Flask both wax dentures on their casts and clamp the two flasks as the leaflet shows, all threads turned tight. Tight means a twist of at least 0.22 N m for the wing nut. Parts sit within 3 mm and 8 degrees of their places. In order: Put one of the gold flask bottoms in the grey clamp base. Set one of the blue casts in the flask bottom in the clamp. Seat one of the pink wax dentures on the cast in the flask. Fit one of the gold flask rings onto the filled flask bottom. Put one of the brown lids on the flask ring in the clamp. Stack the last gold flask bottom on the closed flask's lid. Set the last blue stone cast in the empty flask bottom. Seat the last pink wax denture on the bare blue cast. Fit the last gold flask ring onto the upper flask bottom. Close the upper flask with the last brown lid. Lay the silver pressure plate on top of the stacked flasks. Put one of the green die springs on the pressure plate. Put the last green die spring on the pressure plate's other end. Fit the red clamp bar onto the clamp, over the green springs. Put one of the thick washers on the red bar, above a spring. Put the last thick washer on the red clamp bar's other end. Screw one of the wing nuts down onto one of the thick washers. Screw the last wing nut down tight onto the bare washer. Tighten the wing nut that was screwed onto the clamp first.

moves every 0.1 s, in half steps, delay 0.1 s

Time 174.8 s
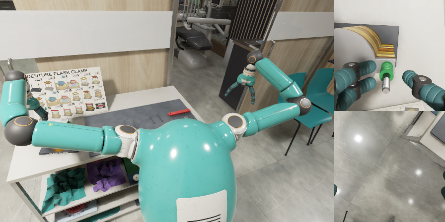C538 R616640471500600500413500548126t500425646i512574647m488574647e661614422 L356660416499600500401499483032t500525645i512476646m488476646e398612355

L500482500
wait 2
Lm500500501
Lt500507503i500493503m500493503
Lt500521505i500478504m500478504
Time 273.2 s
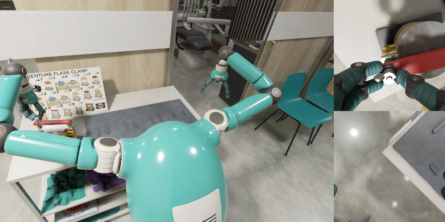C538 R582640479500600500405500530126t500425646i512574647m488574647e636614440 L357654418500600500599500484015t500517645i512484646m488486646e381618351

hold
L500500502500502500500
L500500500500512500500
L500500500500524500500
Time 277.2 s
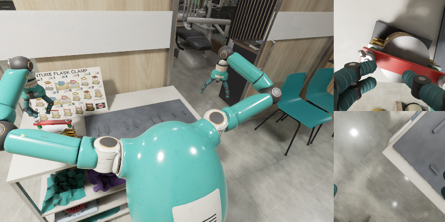C538 R582640479500600500405500530126t500425646i512574647m488574647e636613440 L366647419500600499585501552031t500524645i512476647m488476647e381616352

L540502504500392500500
L540500504500392500500e503492494
L538500502500394500500
L538500502500392500500
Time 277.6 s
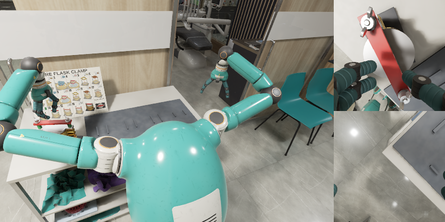C538 R581640479500600500405500530126t500425646i512574647m488574647e636613440 L375647420499600499520501598031t500524645i512476647m488476647e381615351

L540502504500392500500
L540502504502394498500
L540500502502396498500
L534500501500404500500
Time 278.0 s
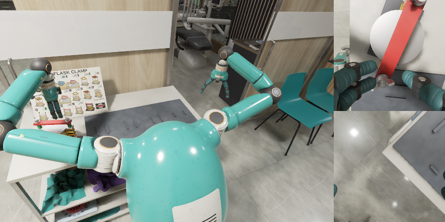C538 R581640479500600500405500530126t500425646i512574647m488574647e636613440 L384647420499600500443500582031t500524645i512476647m488476647e382614350

L530500502498416500500
L522500501500440498500
L514500500500464498500
L506500501500482500500
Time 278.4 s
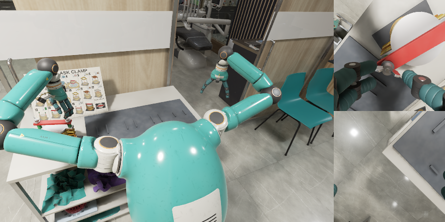C538 R582640479500600500405500530126t500425646i512574647m488574647e636613440 L389647421500600500409500541031t500524645i512476647m488476647e382614351

hold
hold
hold
L498506498
L500514498
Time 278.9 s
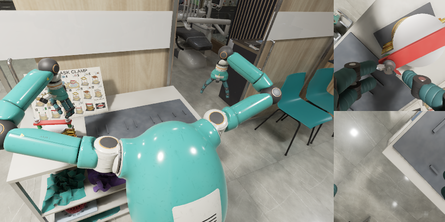C538 R582640479500600500405500530126t500425646i512574647m488574647e636613440 L390647421500600500407500536031t500524645i512476647m488476647e382614351

L500520500
L500524500500498500500
L498524500
L500516500
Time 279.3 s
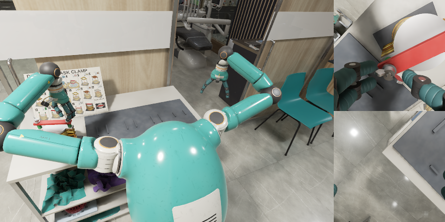C538 R582640479500600500405500530126t500425646i512574647m488574647e636613440 L390652421499600499407500536031t500524645i512476647m488476647e381615350

L500508500
hold
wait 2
L502500500500502500500t500495500i500505500m500505500
L502500500500506500500
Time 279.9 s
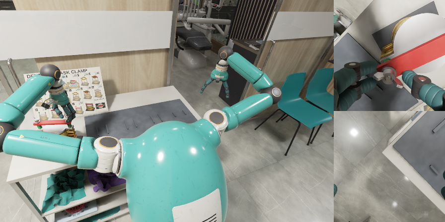C538 R582640479500600500405500530126t500425646i512574647m488574647e636613440 L390654421499600500407500536031t500524645i512476647m488476647e381615350

L502500500500510500500t500495500i500505500m500505500
L500500500500512500500t500497499i500503499
L500500500500516500500t500490497i500508498m500508498
L498500500500526500500t500497499i500503499m500502499e502494498
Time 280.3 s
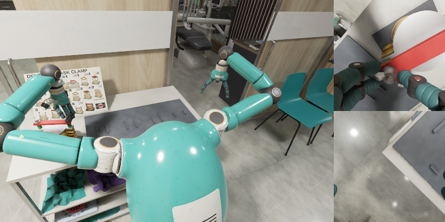C538 R582640479500600500405500530126t500425646i512574647m488574647e636613440 L390654421499600500409500542020t500519645i512482647m488482647e381615350

L498500502500558500500t500493498i500505499m500505498
L497500504500590500500
L497500506500604500500
L499500506500608500500t500496499m500504499
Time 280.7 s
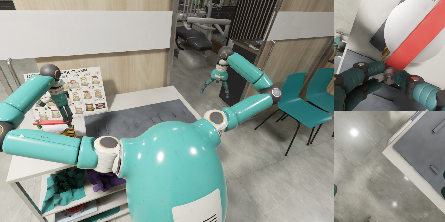C538 R581640479500600500405500530126t500425646i512574647m488574647e635614440 L389654421499600500434500575012t500515644i512487645m488484646e382615350

L499500506500608500500t500498500i500499501m500503500
L501500504500600500500t500499500i500498501
L502500502500562500500t500501500m500502500
L502500500500524500500i500498500
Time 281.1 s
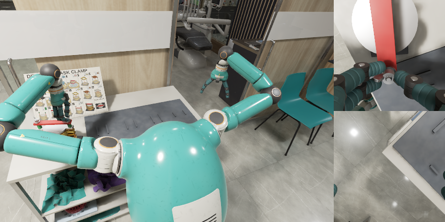C538 R581640479500600500405500530126t500425646i512574647m488574647e635614440 L389654422500600500507500600012t500515645i512487646m488483646e381616351

Lt500501500
Lm500501500
L502500500500506500500i500499501
L502500502500530500500t500501501i500499501
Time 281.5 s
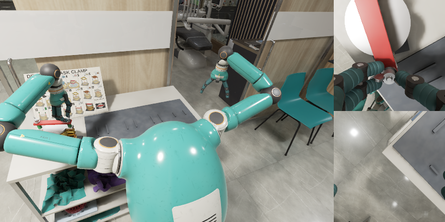C538 R581640479500600500405500530126t500425646i512574647m488574647e635614440 L389654422500600500516500599014t500516645i512485646m488484646e381616351

L502500502500550500500e502494502
L502500502500538500500
hold
L502502500500504500500
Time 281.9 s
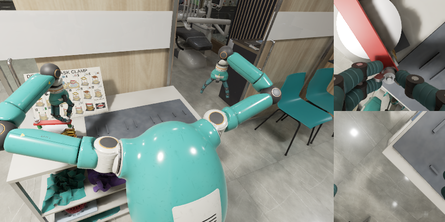C538 R582640479500600500405500530126t500425646i512574647m488574647e636614440 L389654423500600500540500592015t500516645i512484647m488484647e381615352

hold
L502500500500504500500
L502500500500514500500
L502502502500524500500
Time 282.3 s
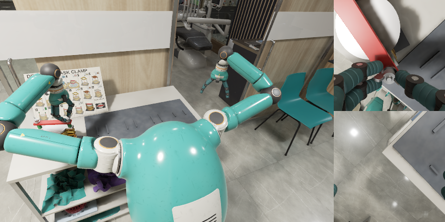C538 R581640479500600500405500530126t500425646i512574647m488574647e635614440 L389654423500600500542500591015t500516645i512484647m488483647e381615352

L502502500500518500500
L502500500500508500500
hold
hold
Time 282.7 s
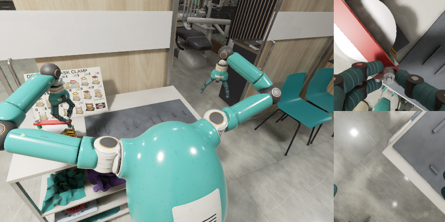C538 R581640479500600500405500530126t500425646i512574647m488574647e636614440 L389654423500600500551500586015t500516645i512484647m488483647e381615352

L502500500500514500500
L502500500500526500500
L502500500500520500500
hold
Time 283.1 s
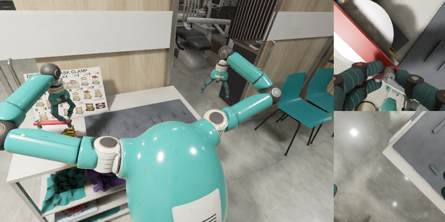C538 R581640479500600500405500530126t500425646i512574647m488574647e635614440 L389654423500600500559500580015t500516645i512484647m488484647e381615352

hold
L502500500500514502500
L502500500500526502500
L502502500500520500500
